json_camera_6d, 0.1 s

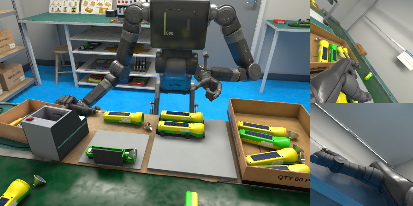R -412 37 1028, -14 52 -85, 1 -85 -52, 19, tips 122 1 32, 20 38 114, 5 33 106, -10 36 106, -26 48 102. L 194 -40 891, -60 44 -67, -80 -31 52, 55, tips 14 1 125, 15 -94 125, 6 -44 74, -10 -40 66, -21 -39 60. Camera 1322, 1 -87 -50
{"right": {"position": [-0.412, 0.037, 1.028], "rotation": [0.990, 0.083, -0.113, 0.012, -0.853, -0.522], "gripper": 0.019, "thumb": [0.122, 0.001, 0.032], "index": [0.020, 0.038, 0.114], "middle": [0.005, 0.033, 0.106], "ring": [-0.010, 0.036, 0.106], "little": [-0.026, 0.048, 0.102]}, "left": {"position": [0.194, -0.040, 0.891], "rotation": [-0.023, -0.845, -0.535, -0.797, -0.307, 0.520], "gripper": 0.055, "thumb": [0.014, 0.001, 0.125], "index": [0.015, -0.094, 0.125], "middle": [0.006, -0.044, 0.074], "ring": [-0.010, -0.040, 0.066], "little": [-0.021, -0.039, 0.060]}}

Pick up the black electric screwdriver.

{"right": {"position": [-0.412, 0.040, 1.032], "rotation": [0.989, 0.075, -0.125, -0.002, -0.852, -0.523], "gripper": 0.014, "thumb": [0.122, 0.001, 0.032], "index": [0.020, 0.034, 0.108], "middle": [0.005, 0.026, 0.096], "ring": [-0.006, 0.025, 0.093], "little": [-0.018, 0.037, 0.094]}, "left": {"position": [0.194, -0.041, 0.891], "rotation": [-0.024, -0.845, -0.534, -0.797, -0.306, 0.521], "gripper": 0.055, "thumb": [0.015, 0.001, 0.124], "index": [0.015, -0.094, 0.125], "middle": [0.006, -0.043, 0.074], "ring": [-0.010, -0.040, 0.065], "little": [-0.021, -0.039, 0.060]}}
